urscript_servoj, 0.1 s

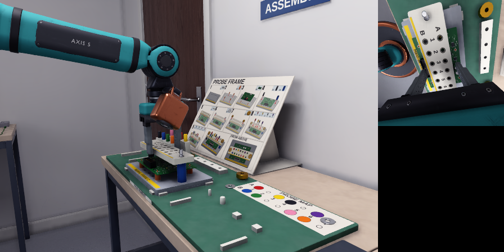R joints 5 -13 115 0 78 89, 517 -40 88, 0 0 -100, 100 -6 0, 70. Camera 178 -729 265, 51 84 -16, 85 -52 -3
servoj([0.0858, -0.2288, 2.0040, -0.0024, 1.3633, 1.5462])
rq_move(93)

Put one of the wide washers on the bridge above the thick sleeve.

servoj([0.0885, -0.2312, 1.9786, -0.0024, 1.3912, 1.5433])
